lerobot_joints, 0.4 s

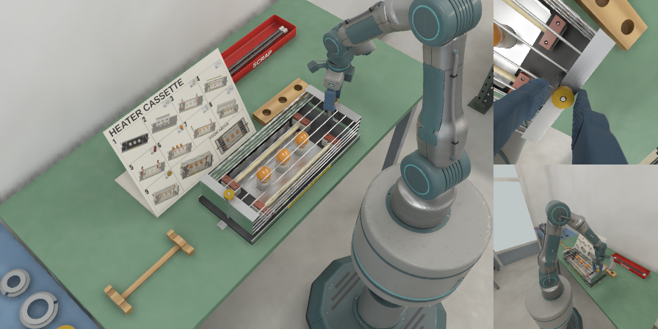R joints 14 11 129 -10 36 153, 422 -121 129, 5 -11 -99, 35 -93 12, 38. Torso joints 173. Base. Camera -171 858 1347, 41 -41 -82, -72 -69 -2
{"j1.pos": 13.8, "j2.pos": 11.4, "j3.pos": 128.8, "j4.pos": -9.5, "j5.pos": 35.9, "j6.pos": 153.0, "grip.pos": 42, "t1.pos": 172.9, "forward.pos": 0.0, "left.pos": 0.0, "turn_left.pos": 0.0}

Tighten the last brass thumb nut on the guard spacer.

{"j1.pos": 15.2, "j2.pos": 10.8, "j3.pos": 129.7, "j4.pos": 0.1, "j5.pos": 32.2, "j6.pos": 89.5, "grip.pos": 42, "t1.pos": 172.9, "forward.pos": 0.0, "left.pos": 0.0, "turn_left.pos": 0.0}
